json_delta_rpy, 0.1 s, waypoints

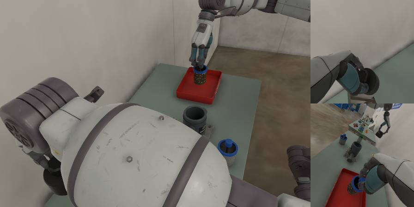R 654 -176 937, 1 0 -100, 34 94 0, 10, tips 21 42 153, 31 74 155, 6 71 154. L 924 452 1023, 0 0 -100, -97 23 1, 45, tips 21 -25 153, 30 -92 155, 6 -89 154. Camera 593 670 1448, 25 -71 -66, -96 -25 -9

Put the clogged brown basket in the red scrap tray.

{"right": {"position": {"x": -0.3, "y": -0.4, "z": -40.4}, "rotation": {"roll": 0.4, "pitch": 0.3, "yaw": -0.2}, "grip": 0.00, "thumb": {"thumb_x": 4.0, "thumb_y": 25.0, "thumb_z": -9.0}, "index": {"index_x": -2.0, "index_y": -20.0, "index_z": -8.0}, "middle": {"middle_x": 0.6, "middle_y": -7.1, "middle_z": -3.1}}, "left": {"position": {"x": -0.2, "y": -0.2, "z": 1.7}, "grip": 0.25, "thumb": {"thumb_x": 4.0, "thumb_y": -27.0, "thumb_z": -7.0}, "index": {"index_x": -0.7, "index_y": 18.9, "index_z": -4.3}, "middle": {"middle_x": 0.8, "middle_y": 7.5, "middle_z": -2.2}}}
